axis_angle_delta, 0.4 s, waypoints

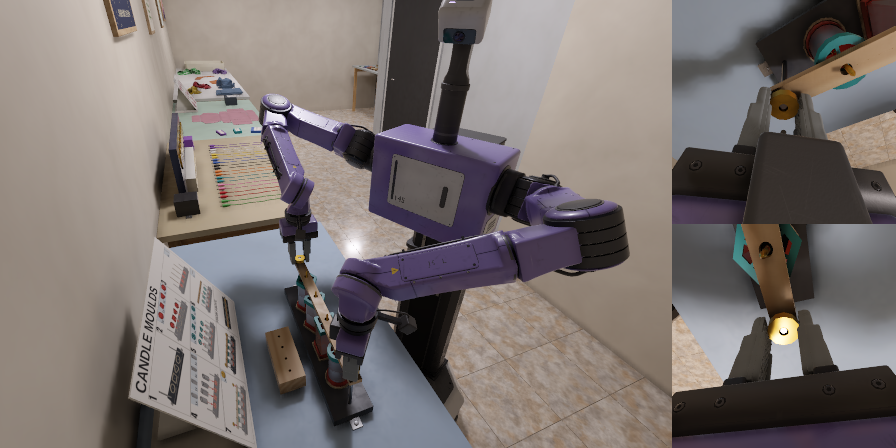R 366 -221 144, 0 0 -100, 87 -48 0, 29. L 535 110 145, 0 0 -100, -91 -41 0, 27. Base. Camera 872 341 718, -65 -55 -52, -66 75 3

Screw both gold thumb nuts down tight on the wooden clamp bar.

right position: 0.1 0.2 0.0; rotation: 0.00 0.00 -1.00 59.4; gripper: 0.0
left position: 0.0 0.0 0.0; rotation: 0.00 0.00 -1.00 58.9; gripper: 0.0
base: 0.0 0.0 0.0
